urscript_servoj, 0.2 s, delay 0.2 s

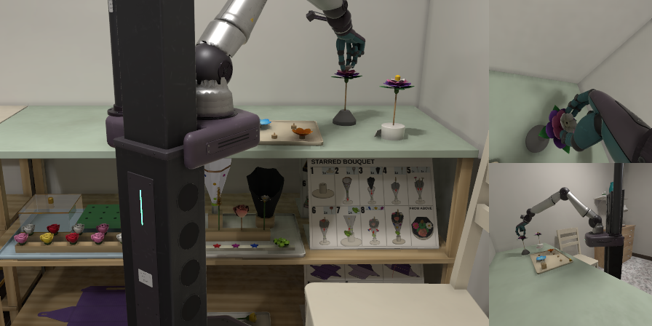R joints 0 45 1 65 -2 28 1, 772 23 979, 9 0 -100, 100 1 9, 34, tips 15 22 124, 24 71 125, 6 72 125, -10 40 63, -21 39 57. Torso joints 636. Base. Camera -875 -860 1243, 74 59 -31, 63 -78 1
servoj([-0.0025, 0.7932, 0.0167, 1.1287, -0.0262, 0.4815, 0.0130])
rq_move(164)
set_thumb([0.015, 0.022, 0.124])
set_index([0.024, 0.071, 0.125])
set_middle([0.006, 0.072, 0.125])
set_ring([-0.010, 0.040, 0.063])
set_little([-0.021, 0.039, 0.057])
set_torso([0.636])
set_base([0.000, 0.000, 0.0000])

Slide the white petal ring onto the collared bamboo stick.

servoj([-0.0021, 0.8013, 0.0167, 1.1322, -0.0261, 0.4700, 0.0128])
rq_move(172)
set_thumb([0.015, 0.025, 0.124])
set_index([0.024, 0.070, 0.125])
set_middle([0.006, 0.071, 0.125])
set_little([-0.021, 0.039, 0.058])
set_base([0.000, 0.000, 0.0001])
